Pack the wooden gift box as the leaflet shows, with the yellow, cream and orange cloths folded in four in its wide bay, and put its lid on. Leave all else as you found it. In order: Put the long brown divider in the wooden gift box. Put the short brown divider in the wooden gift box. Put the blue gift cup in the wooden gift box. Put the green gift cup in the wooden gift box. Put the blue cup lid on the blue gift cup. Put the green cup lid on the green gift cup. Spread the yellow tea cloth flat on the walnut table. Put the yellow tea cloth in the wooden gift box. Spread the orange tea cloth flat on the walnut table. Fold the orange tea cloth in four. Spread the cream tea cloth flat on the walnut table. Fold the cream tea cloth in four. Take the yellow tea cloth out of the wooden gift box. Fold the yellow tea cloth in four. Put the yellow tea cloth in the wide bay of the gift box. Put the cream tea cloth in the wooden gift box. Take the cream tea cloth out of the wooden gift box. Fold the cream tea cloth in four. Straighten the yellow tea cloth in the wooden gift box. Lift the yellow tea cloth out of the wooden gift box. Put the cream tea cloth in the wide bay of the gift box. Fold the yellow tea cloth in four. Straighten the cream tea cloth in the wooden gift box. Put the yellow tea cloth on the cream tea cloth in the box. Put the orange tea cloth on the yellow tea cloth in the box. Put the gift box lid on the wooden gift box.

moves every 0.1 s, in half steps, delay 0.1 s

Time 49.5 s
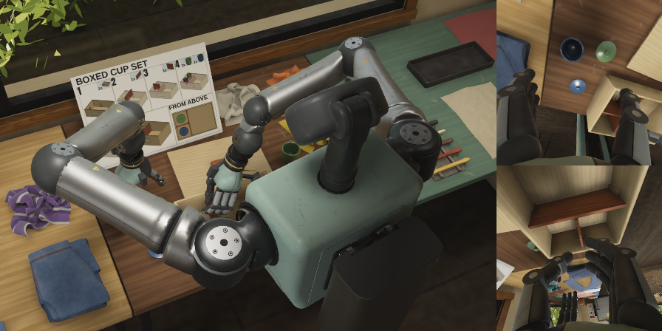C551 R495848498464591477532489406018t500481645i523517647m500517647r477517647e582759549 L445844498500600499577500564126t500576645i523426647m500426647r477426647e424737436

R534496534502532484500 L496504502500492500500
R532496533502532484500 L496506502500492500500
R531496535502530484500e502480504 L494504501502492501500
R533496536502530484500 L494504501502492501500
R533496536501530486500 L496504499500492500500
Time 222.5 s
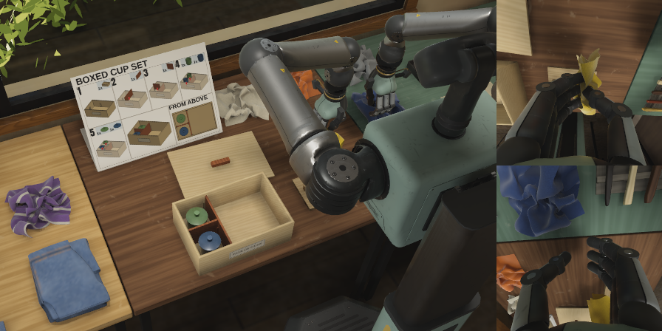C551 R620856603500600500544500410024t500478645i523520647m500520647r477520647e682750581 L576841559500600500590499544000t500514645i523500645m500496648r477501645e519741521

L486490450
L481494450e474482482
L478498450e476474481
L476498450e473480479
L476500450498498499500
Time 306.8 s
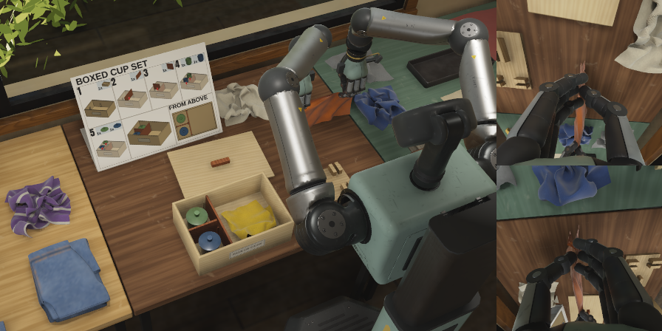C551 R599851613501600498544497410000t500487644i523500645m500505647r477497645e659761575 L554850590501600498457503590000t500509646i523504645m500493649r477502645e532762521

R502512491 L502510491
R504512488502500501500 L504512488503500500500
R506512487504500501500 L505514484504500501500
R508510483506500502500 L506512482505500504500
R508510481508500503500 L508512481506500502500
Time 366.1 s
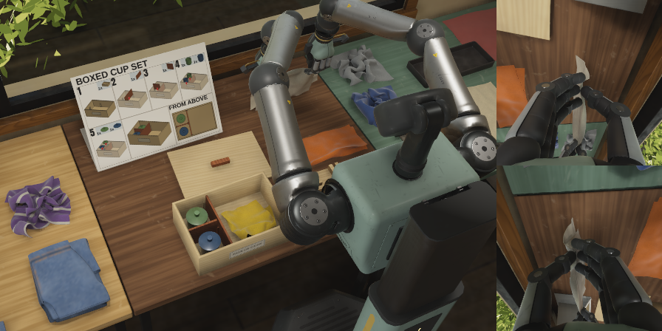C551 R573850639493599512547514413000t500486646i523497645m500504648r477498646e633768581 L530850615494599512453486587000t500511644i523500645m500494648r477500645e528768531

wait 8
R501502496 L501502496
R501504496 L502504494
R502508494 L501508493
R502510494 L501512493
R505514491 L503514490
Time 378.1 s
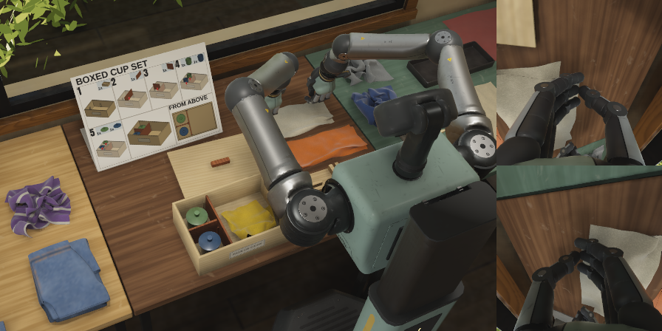C551 R576878635485594531541534415000t500493645i523502646m500507648r477502646e650781588 L531878613485594531459466584000t500508645i523498646m500493647r477496646e514779529

R496516502 L496516502
R497512500 L497514500
R498510499 L498510499
R498508499 L498508499
R498506499 L500506500
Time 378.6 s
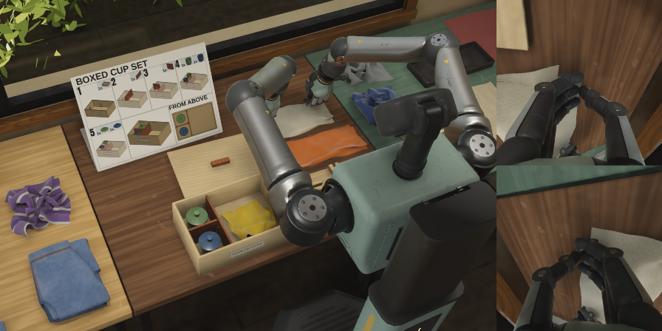C551 R575882636485594531541534416000t500493645i523502646m500507648r477503646e649784588 L530882614485594531459466584000t500508645i523498646m500493647r477496646e514782529

R500504500t500504498i500499499m500495498r500498499 L500504500
Rt500508497i500497499m500494498r500497499 L500502497t500495498i500502499m500505498r500501499
Rr500497499 Lt500493497i500503499m500505498r500502499
Ri500498499
hold
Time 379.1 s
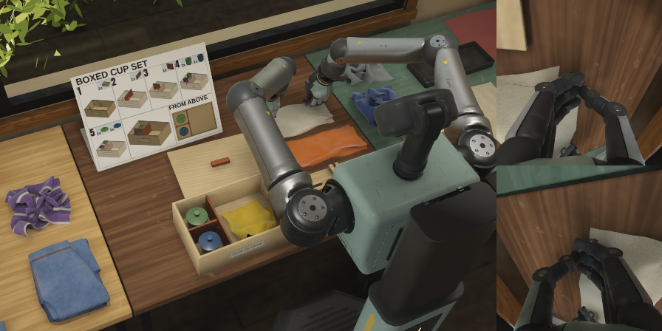C551 R575882636485594531541535416000t500494645i523499645m500507647r477500645e649784588 L530882614485594531459466584000t500507644i523500645m500494647r477498645e514782530

Rm500494498r500499500
Lm500505498
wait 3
L498500496
R503502500 L498502493
L496502492
R506502499 L496500492
L495500491
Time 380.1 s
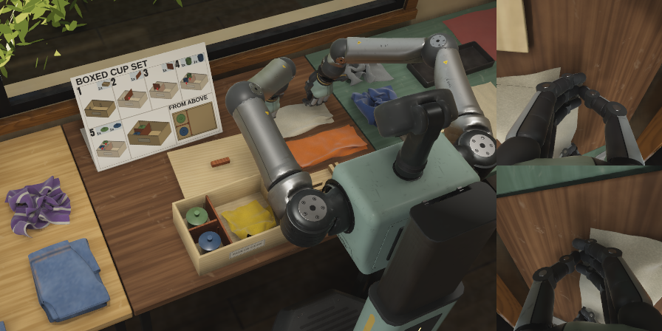C551 R575882636485594531541535416000t500494645i523499645m500507647r477499645e649784588 L530883613485594531459466584000t500507644i523501645m500494647r477498645e513782529

R506502499 L495500491
R506502499 L495500491
R506502499 L495500491
R506502499 L495500491
R506502499 L495500491
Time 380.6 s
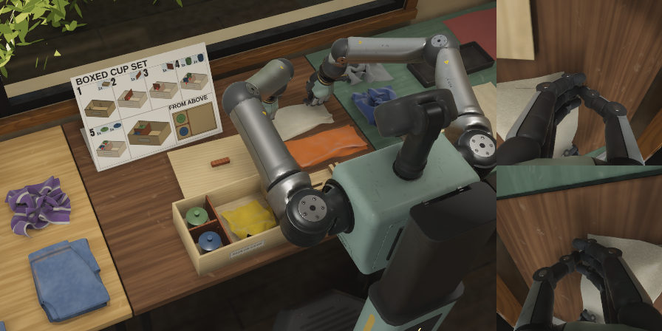C551 R576882636485594531541535416000t500494645i523499645m500507647r477499645e650784588 L529883612485594531459466584000t500507644i523501645m500494647r477498645e511781528

R506502499 L495500491
R506502499 L493500492
L495500493
R503502500 L498502493
R503502500 L498502493
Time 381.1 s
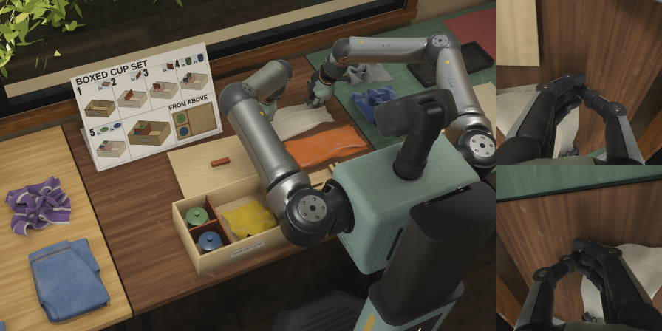C551 R577882636485594531541535416000t500494645i523499645m500507647r477499645e650784588 L527883610485594531459466584000t500507644i523501645m500494647r477498645e509781527

R504502498
L498500496
hold
hold
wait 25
L500494497t500495497i500499500m500504498r500499500
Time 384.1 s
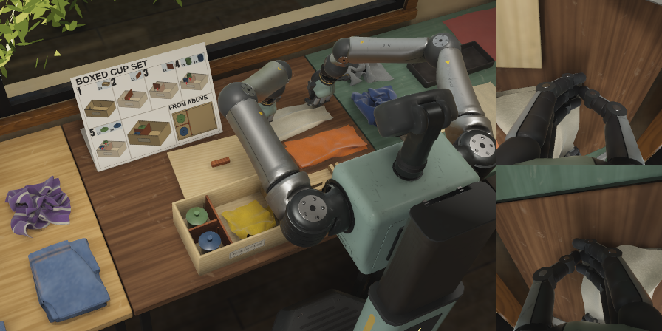C551 R577882636485594531541535416000t500494645i523499645m500507647r477499645e651784588 L527883610485594531459466584000t500507644i523501645m500494647r477498645e509781527

R503500500 L500488497t500505500i500489502m500495500r500490502
R503496500 L498480499500502500500t500520501i500477502m500483500r500477502
R501494498e491492498 L501474498t500524501i500473502m500480500r500472501
R501490496i500499500e491490498 L504474498499504502500t500524501m500480500r500477500
R501488496t500507497e496494499 L505476497497508500500i500484500m500486500
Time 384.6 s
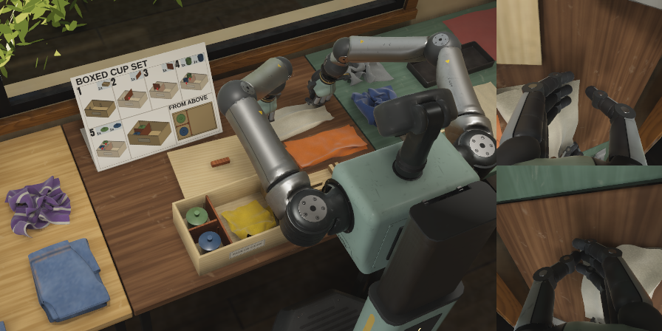C551 R577881636485594531541534416000t500495645i523499645m500508648r477499645e650782588 L528878609485594531461466585032t500526645i523476647m500475647r477473647e509778526

R501486498m500492497e497500500 L507482498497512500500
R500486500 L508488496496514499500
R501490498t500502499i500504501m500495498r500503501 L509492495496514499500m500498500
R504488498498500499500t500499500i500505502m500496499r500504502 L510490497496514499500
R505488497r500504501 L510490497497514500500
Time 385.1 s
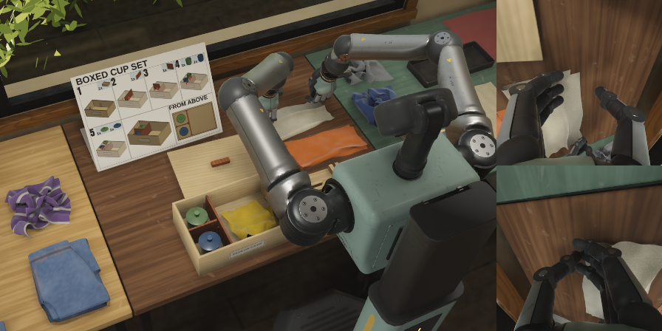C551 R578878636485594530541534415000t500494645i523501646m500508648r477501646e651781588 L530875609490595529472470591049t500534645i523467647m500468647r477467647e509775526

R505490497t500501499 L510492497497514500500
R504490498i500501500r500501500 L508492496496514499500
R504490498498500499500 L510492497496514499500
R504490498t500503499r500499500 L510492497496514499500
R504490498m500496498 L508492496494514501500
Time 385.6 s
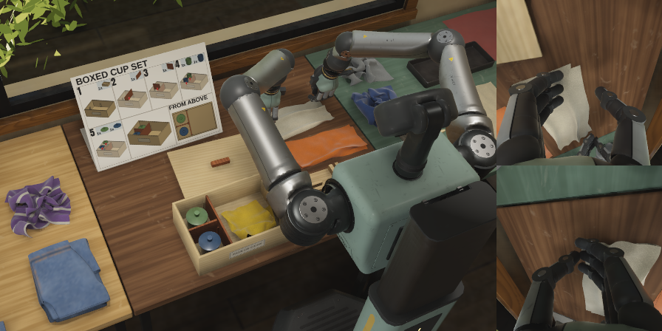C551 R579876636486595529541533415000t500493645i523503646m500507648r477503646e652780588 L533873609494596526484474595049t500534645i523467647m500467647r477467647e511773526

R507490498498500499500i500499500 L508492496496514502500
R507490498 L511492496497514500500
R507490498 L510490497496514499500
R507492495498500499500 L510490497496514499500
R508492496 L508492496497514500500
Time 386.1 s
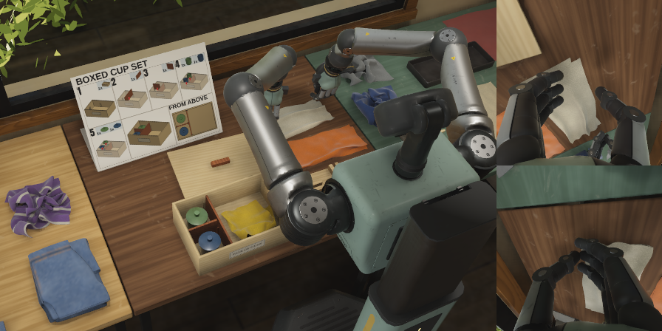C551 R581874636487595528541531415000t500493645i523502646m500507648r477502646e653778587 L535871609497597522497478597049t500534645i523467647m500467647r477467647e513772527

R507492498498500499500i500501500 L508492496496514499500
R507492498t500502499 L510490497496514499500
R510492497497500500500m500497499 L510492497497514500500
R510492497496500499500 L510492497496514499500
R510492497 L508492496496514499500
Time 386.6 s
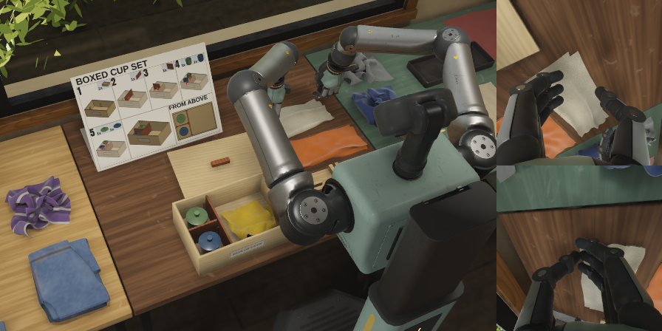C551 R583872636487596526542529414000t500493645i523503646m500507648r477502646e655777587 L538869608500598519511481598049t500534645i523467647m500467647r477467647e515770527

R508492496498500499500 L508492496496514502500
R508490496 L509492495496514502500
R508490496498500499500 L511490496496512499500
R508492496 L510490497496514499500
R507492498498500499500 L510492497496514499500
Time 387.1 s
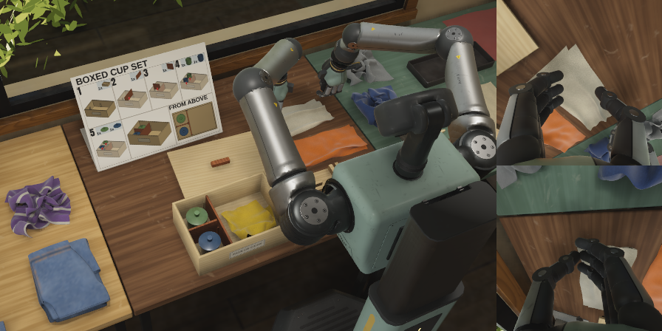C551 R585871636488596524542527413000t500493645i523503646m500507648r477502646e657776587 L541867608502599514524486596049t500534645i523467647m500467647r477467647e519769528

R507492498497500498500 L508492496496512499500
R507494498 L504494495497508500500
hold
hold
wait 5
R502496497 L504496498500506500500
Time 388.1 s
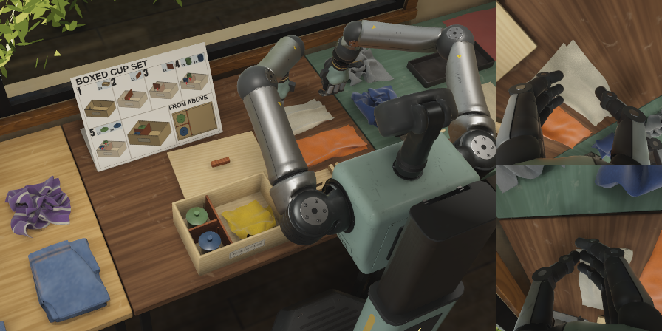C551 R587870636489597523542526413000t500493645i523503646m500507648r477502646e657776587 L542866608503599512529488595049t500534645i523467647m500467647r477467647e520768529

R505492497 L507494498497512500500
R510490497498500499500 L510494497497514500500
R510492497 L511494499497514500500
R508492496498500499500 L508496499497514500500
R508492496497500498500 L508498499499514502500
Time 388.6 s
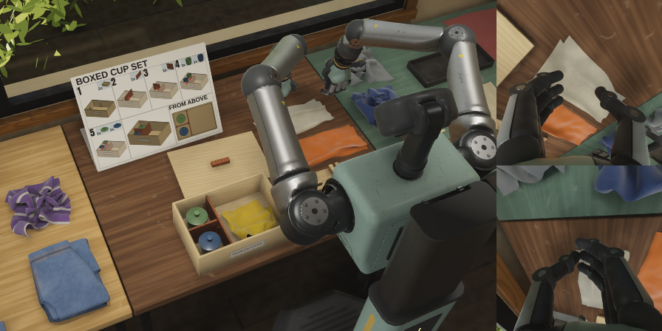C551 R589868636489597522542524413000t500493645i523503646m500507648r477502646e658775587 L544865608504600509540490591049t500534645i523467647m500467647r477467647e524768530

R507492498 L508498499498514503500
R507492498498500499500 L510496500498516503500e521512509
R510490497 L511498499499516502500
R508490496498500499500 L511500499499514502500
R508492496 L510498500499514502500
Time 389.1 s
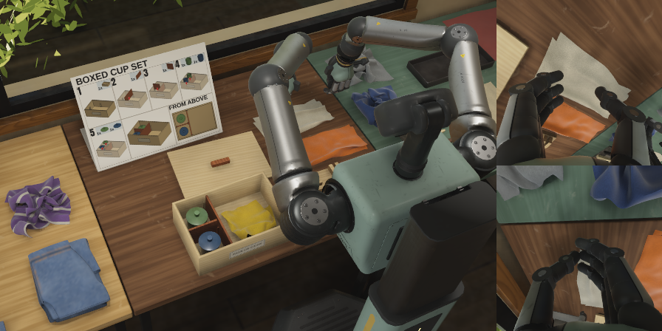C551 R591867636490597520542522412000t500493645i523503646m500507648r477502646e659774586 L547865608503600506553493585049t500534645i523467647m500467647r477467647e529769532

R508492496498500499500 L508498499499514502500
R508492496496500499500 L508498499498514503500e523516510
R507492498 L511498499498514503500
R508492499498500499500 L511500499499514502500
R510490497 L508498499499514502500e518518509
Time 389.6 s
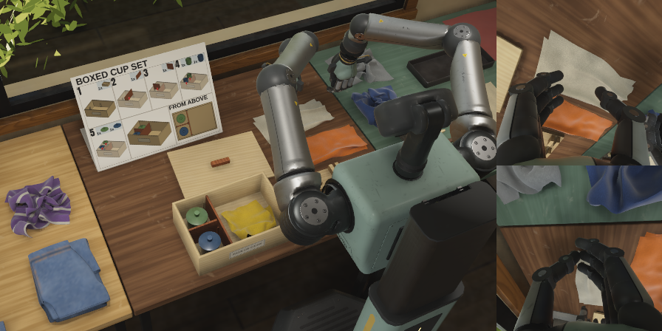C551 R593865635491598517543520412000t500493645i523503646m500507648r477502646e661773586 L550865609502600504564496577049t500534645i523467647m500467647r477467647e533770533

R508490496498500499500 L510498497499514502500
R508492496 L510500497499514502500
R507492498498500499500 L508498499499514502500
R508492496497500498500 L510496500498514503500
R508492496 L511498499498516503500
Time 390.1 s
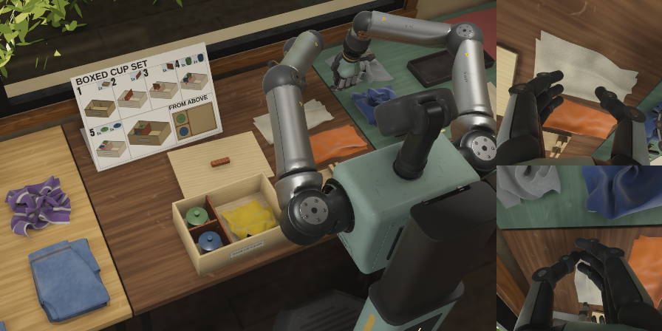C551 R596863635492598516543518411000t500493645i523503646m500507648r477502646e662772586 L553865610501600502574498567049t500534645i523467647m500467647r477467647e538772535

R507492498498500499500 L510498497499514502500e524520509
R508492496498500499500 L507498498499514502500
R507492495498500499500 L510500497497514500500
R505492497498500499500t500503499 L510498497499512502500
R507492498498500499500 L507498498499512502500
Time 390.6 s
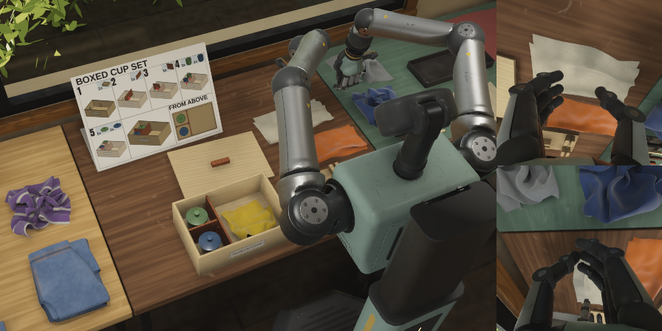C551 R598862635493599514543516411000t500493645i523503646m500507648r477502646e662771586 L556865610499600500582501557049t500534645i523467647m500467647r477467647e542774536

R505492497498500499500 L507498498499510502500
R504494498t500502499 L505500497499506502500
L502500497499506502500
R502496497 L501500496
L501498496
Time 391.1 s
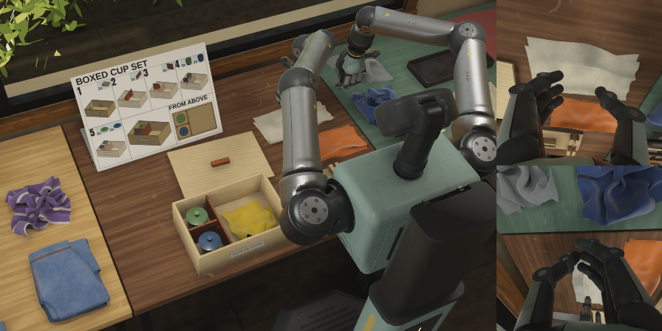C551 R599861635494599513543514411000t500493645i523503646m500507648r477502646e663771585 L557865611497600499587503550049t500534645i523467647m500467647r477467647e547774536

hold
hold
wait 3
L498498493
hold
hold
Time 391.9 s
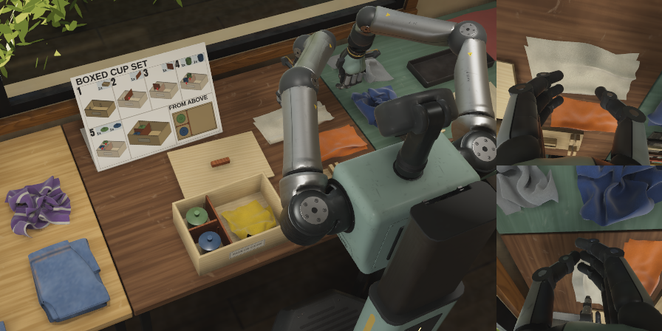C551 R600861635494599513543514411000t500493645i523503646m500507648r477502646e663770585 L557865610498600499587503550049t500534645i523467647m500467647r477467647e546774536

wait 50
L498502496
L499508494
L501514496
Rt500503499 L501516496501502498500
L502522494
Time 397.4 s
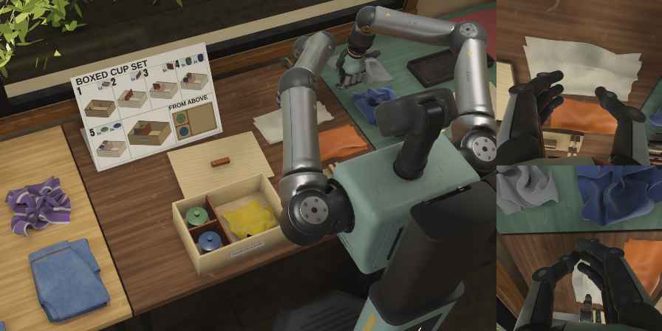C551 R600861635494599513543514411000t500493645i523503646m500507648r477502646e663771585 L558868610498600499587503550049t500534645i523467647m500467647r477467647e546776536

L502524494
Rt500502499 L504526495
L504528495500502500500
L501528496e511534506
L501526496e508540506
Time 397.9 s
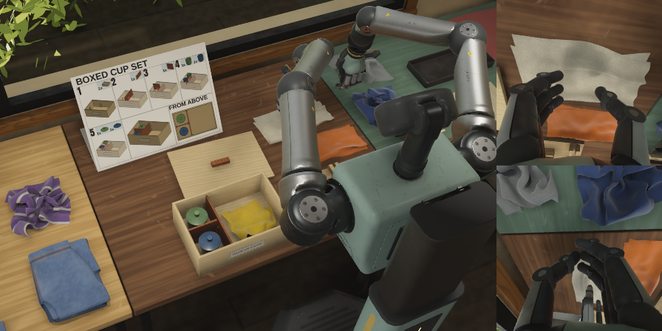C551 R600861635494599513543514411000t500493645i523503646m500507648r477502646e663770585 L559875610498600499588502548049t500534645i523467647m500467647r477467647e546781537

L501524493e508534503
L499520494
L498516496
L499514494
L499508494
